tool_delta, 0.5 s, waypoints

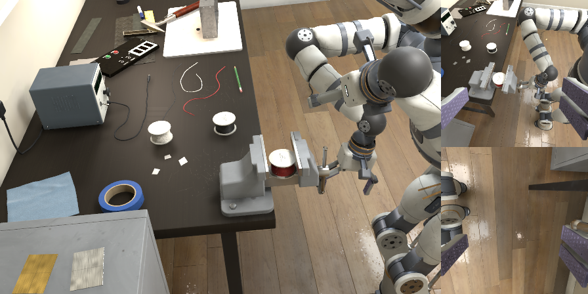R 236 952 966, -25 97 0, -97 -25 -3, 120. L 179 503 754, -14 63 76, 98 -3 21, 120. Camera 1639, -6 62 78, 100 10 0

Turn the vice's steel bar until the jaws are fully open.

R595508469500501500500 L500500500500500500500
